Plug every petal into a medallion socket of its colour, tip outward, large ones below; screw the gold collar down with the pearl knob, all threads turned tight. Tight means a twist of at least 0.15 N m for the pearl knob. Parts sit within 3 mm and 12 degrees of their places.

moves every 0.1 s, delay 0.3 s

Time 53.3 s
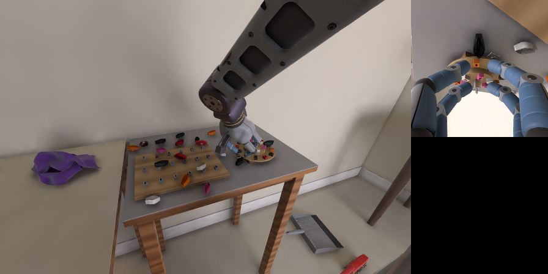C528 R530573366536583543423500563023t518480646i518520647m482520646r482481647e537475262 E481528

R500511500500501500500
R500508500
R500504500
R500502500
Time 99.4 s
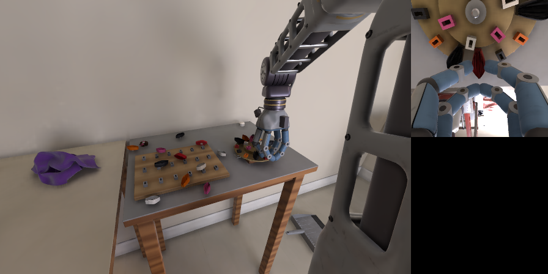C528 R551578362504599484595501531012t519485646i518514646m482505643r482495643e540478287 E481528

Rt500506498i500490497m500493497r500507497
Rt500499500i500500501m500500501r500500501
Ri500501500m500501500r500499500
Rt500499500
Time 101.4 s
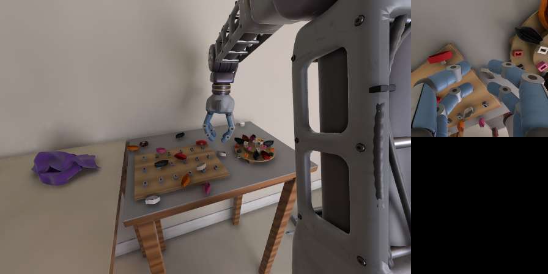C528 R505571388498600493594500467023t519481646i518520647m482519646r482482646e527484303 E481528

R440505533503524498500
R453508526502519499500
R469510518502513500500
R485506509502507500500
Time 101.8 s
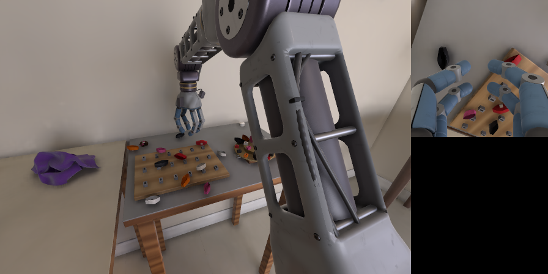C528 R478572403499600498576499435023t519481646i518520647m482519646r482481646e514494317 E481528

hold
hold
R501500500
hold
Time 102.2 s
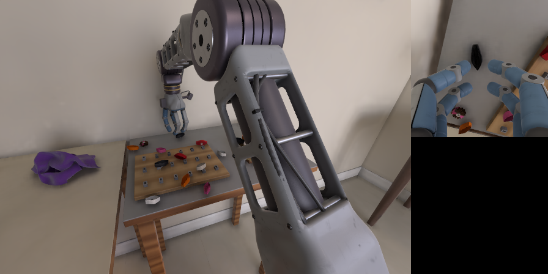C528 R470575408500600500567500426023t519481646i518520647m482519646r482481646e509499323 E481528

hold
R499505500500498500500t500497500i500503500m500503500r500497500
R498511501500497500500
R497515501i500502500
R498514501500498500500
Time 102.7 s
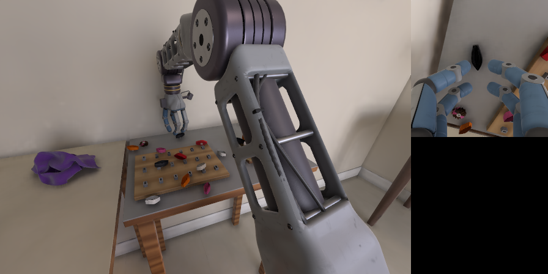C528 R470576408500600500568500427024t519480646i518520647m482519646r482480646e509499323 E481528

R499511501
R500508500
R500505500
hold
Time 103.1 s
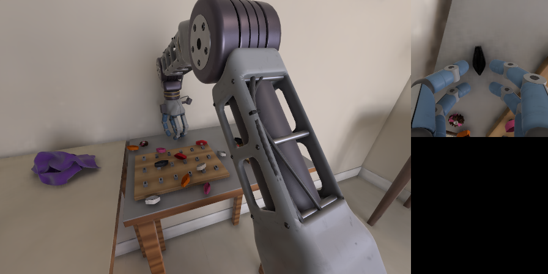C528 R469582408500600500570500429028t519478646i518522647m482522646r482478646e508500324 E481528

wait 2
Rt500503500i500497500m500497500r500503500
Rt500504500i500495500m500495500r500504500
Ri500495500r500504500
Rt500504500i500495500m500495500r500504500
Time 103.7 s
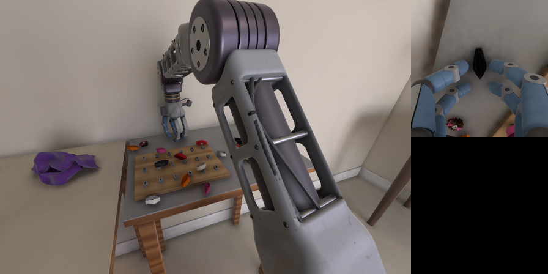C528 R469583408500600500570500429025t519479646i518521647m482521646r482479646e508501324 E481528

Rt500504500i500495500m500495500r500504500
R500498500t500504500i500495500m500495500r500504500
R501490499t500499500i500500499m500495500r500504500
R505479497500498500500i500500499m500496500r500504500
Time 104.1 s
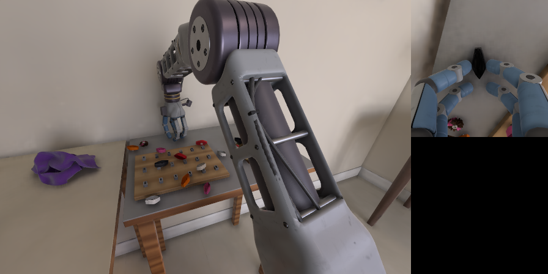C528 R469583408500600500570500429017t519483646i518516647m482515647r482483646e508500324 E481528

R519468491500490500500m500497500r500504500
R536463483500481500500t500505499i500493498m500495498r500505498
R553472476500473500500t500515495i500480492m500482491r500517492
R563487471499468500500t500523490i500469484m500472483r500527484
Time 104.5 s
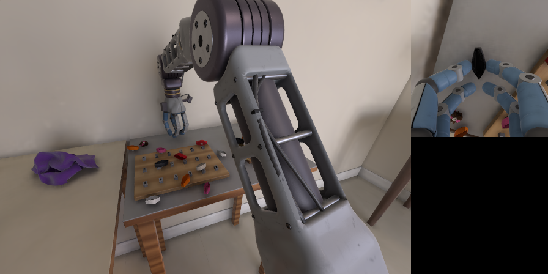C528 R472575406500600500574500433018t519482646i518516646m482511647r482488646e510497321 E481528

R567497470499465500500t500524488i500466481m500473482r500527483
R568499470500465499500t500524487i500466480m500473483r500527483
R568500471500465499500t500524488r500526484
R568500471500464499500m500474484
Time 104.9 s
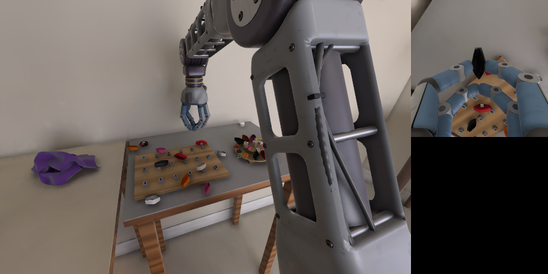C528 R501567393499600500598501478012t519485646i518514646m482504643r482494643e524486306 E481528

R568500472499464499500
R568499473499465499500
R568500474499465499500
R566501475500465499500
